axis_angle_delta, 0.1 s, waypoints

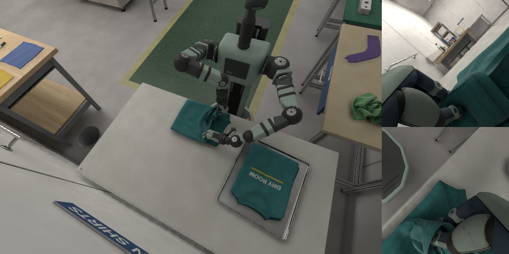R 316 -21 865, 0 -53 -85, 11 84 -52, 0, tips 13 31 105, 18 43 106, 3 43 106, -11 39 103. L 514 -21 866, 0 -55 -84, -10 83 -55, 1, tips 14 -29 104, 18 -43 106, 4 -42 106, -11 -39 103. Base. Camera 927 167 1859, -38 -27 -89, -44 89 -8

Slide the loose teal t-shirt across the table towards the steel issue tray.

right position: 0.0 0.8 -0.3; rotation: -1.00 -0.05 0.01 5.5; thumb: 0.6 4.2 -2.5; index: -0.3 -2.6 -1.4; middle: 0.1 -1.2 -0.6; ring: 0.0 -0.1 -0.1
left position: -0.1 0.7 -0.4; rotation: -1.00 0.01 0.00 4.0; gripper: 0.0; thumb: 0.4 -3.8 -2.2; index: -0.3 2.5 -1.4; middle: 0.1 1.4 -0.9; ring: 0.0 0.0 0.0
base: 0.0 0.0 0.0
